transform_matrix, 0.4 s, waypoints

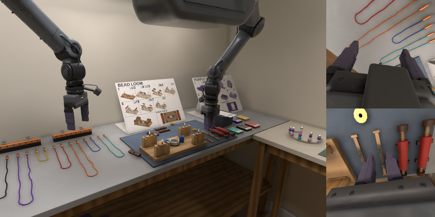R 244 -386 58, 0 0 -100, 0 -100 0, 26. L 390 239 160, 0 0 -100, 72 -70 0, 94. Base. Camera -459 417 457, 78 -56 -28, -57 -82 2
right matrix: 1.000 -0.001 0.003 0.244 -0.001 -1.000 0.002 -0.386 0.003 -0.002 -1.000 0.058; gripper: 0.026
left matrix: 0.696 0.718 0.003 0.390 0.718 -0.696 -0.001 0.239 0.002 0.003 -1.000 0.160; gripper: 0.094
base: 0.000 0.000 0.000

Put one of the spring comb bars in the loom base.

right matrix: 1.000 -0.001 0.003 0.243 -0.001 -1.000 0.002 -0.385 0.003 -0.002 -1.000 0.023
